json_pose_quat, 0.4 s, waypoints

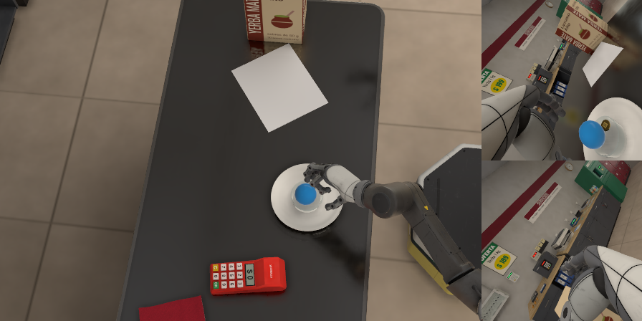R 518 -336 449, 83 55 -4, 55 -83 -12, 104, tips 9 -10 133, 25 112 135, 7 113 135, -11 113 131. L 617 304 153, 49 10 -86, -64 72 -28, 70, tips 12 -8 134, 26 -94 136, 7 -94 135, -11 -44 71. Camera 615 1000 1872, 12 -40 -91, -99 -13 -7
{"right": {"position": [0.518, -0.336, 0.449], "rotation": [0.240, -0.700, -0.168, -0.651], "gripper": 0.104, "thumb": [0.009, -0.010, 0.133], "index": [0.025, 0.112, 0.135], "middle": [0.007, 0.113, 0.135], "ring": [-0.011, 0.113, 0.131]}, "left": {"position": [0.617, 0.304, 0.153], "rotation": [0.256, -0.374, 0.890, -0.050], "gripper": 0.070, "thumb": [0.012, -0.008, 0.134], "index": [0.026, -0.094, 0.136], "middle": [0.007, -0.094, 0.135], "ring": [-0.011, -0.044, 0.071]}}

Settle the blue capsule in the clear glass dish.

{"right": {"position": [0.518, -0.336, 0.450], "rotation": [0.239, -0.700, -0.168, -0.651]}, "left": {"position": [0.586, 0.390, 0.188], "rotation": [0.258, -0.443, 0.858, -0.031]}}
